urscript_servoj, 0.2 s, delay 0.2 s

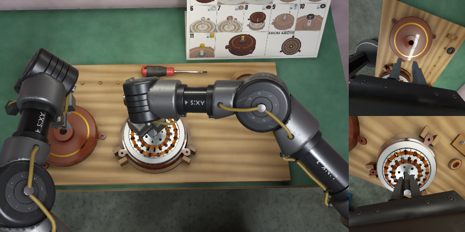R joints 110 -16 -119 60 -72 37 -35, 554 52 102, -6 -2 -100, 36 -93 0, 16. L joints 118 14 -129 63 -74 38 26, 647 252 178, 0 0 -100, 95 -33 0, 28. Torso joints 696. Base. Camera 212 142 1088, 34 -15 -93, -41 -91 0
servoj([1.9174, -0.2871, -2.0700, 1.0430, -1.2500, 0.6391, -0.6076]) # right
rq_move(218) # right
servoj([2.0581, 0.2498, -2.2535, 1.0988, -1.2955, 0.6668, 0.4473]) # left
rq_move(191) # left
set_torso([0.696])
set_base([0.000, 0.000, 0.0000])

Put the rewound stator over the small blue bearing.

servoj([1.9158, -0.2865, -2.0704, 1.0441, -1.2495, 0.6382, -0.6080]) # right
rq_move(171) # right
servoj([2.0575, 0.2486, -2.2546, 1.0964, -1.2954, 0.6680, 0.4461]) # left
